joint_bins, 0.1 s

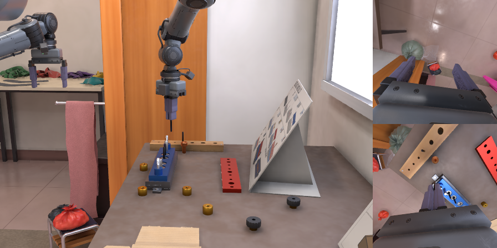R joints 44 76 -69 94 -66 -12 -36, 374 -501 148, 0 0 -100, -65 -76 0, 5. L joints 26 -13 -43 86 21 -115 24, 457 -76 249, 0 0 -100, 0 100 0, 94. Torso joints 559. Base. Camera -973 -480 466, 97 -5 -25, -5 -100 0

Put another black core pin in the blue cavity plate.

122 139 126 143 136 127 120 0 128 128 128 128 128 128 128 255 128 128 128 128
